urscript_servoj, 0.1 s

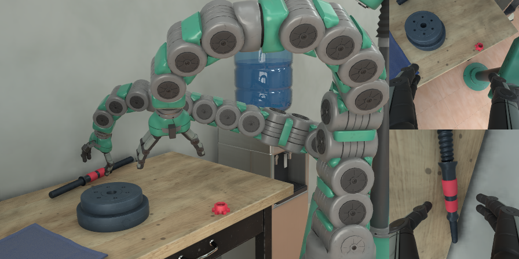R joints -16 24 0 1 -21 28 27, 915 -101 62, 40 -26 -88, 88 -17 45, 84, tips 0 -51 146, 12 49 147, -12 51 146. L joints 22 0 15 23 2 28 9, 443 311 251, 22 -47 -85, -86 -50 6, 126, tips 0 75 145, 12 -74 147, -12 -74 147. Camera 53 1230 553, 32 -92 -23, -95 -32 -4
servoj([-0.2752, 0.4195, 0.0055, 0.0207, -0.3654, 0.4854, 0.4736]) # right
rq_move(85) # right
set_thumb([0.000, -0.051, 0.146]) # right
set_index([0.012, 0.049, 0.147]) # right
set_middle([-0.012, 0.051, 0.146]) # right
servoj([0.3799, -0.0050, 0.2588, 0.4093, 0.0314, 0.4963, 0.1589]) # left
rq_move(0) # left
set_thumb([0.000, 0.075, 0.145]) # left
set_index([0.012, -0.074, 0.147]) # left
set_middle([-0.012, -0.074, 0.147]) # left

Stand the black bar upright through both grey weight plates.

servoj([-0.2746, 0.4215, 0.0055, 0.0184, -0.3648, 0.4862, 0.4721]) # right
rq_move(96) # right
set_thumb([0.000, -0.046, 0.146]) # right
set_index([0.012, 0.043, 0.147]) # right
set_middle([-0.012, 0.045, 0.146]) # right
